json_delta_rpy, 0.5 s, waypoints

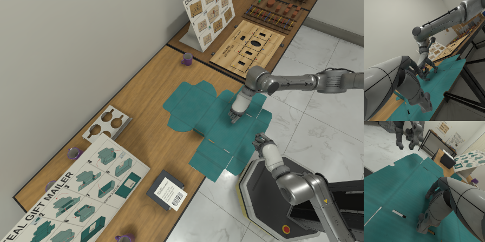R 544 -65 737, 0 0 -100, 2 100 0, 30, tips 14 19 122, 16 82 123, 7 47 80, -11 44 72. L 401 35 794, 48 -32 -82, -66 49 -57, 30, tips 14 -19 122, 16 -83 123, 7 -47 80, -10 -44 71. Base. Camera 528 393 1548, 27 -31 -91, -81 -58 -4

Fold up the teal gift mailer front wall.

{"right": {"position": {"x": 0.4, "y": -0.8, "z": -11.7}, "rotation": {"roll": -0.1, "pitch": 0.0, "yaw": 0.2}, "thumb": {"thumb_x": -0.3, "thumb_y": 0.1, "thumb_z": 0.0}, "index": {"index_x": -0.5, "index_y": 0.6, "index_z": 0.3}, "middle": {"middle_x": -0.3, "middle_y": 0.0, "middle_z": 0.2}, "ring": {"ring_x": 0.0, "ring_y": -0.1, "ring_z": -0.7}}, "left": {"position": {"x": -27.4, "y": -0.8, "z": -57.6}, "rotation": {"roll": -2.2, "pitch": -1.4, "yaw": 5.9}, "thumb": {"thumb_x": 0.0, "thumb_y": -0.7, "thumb_z": -0.2}, "index": {"index_x": -0.2, "index_y": 0.0, "index_z": -0.1}, "middle": {"middle_x": -0.7, "middle_y": 0.0, "middle_z": 0.1}, "ring": {"ring_x": -0.4, "ring_y": 0.8, "ring_z": 0.6}}, "base": {"forward": 0.0, "left": -0.1, "turn_left": 0.0}}
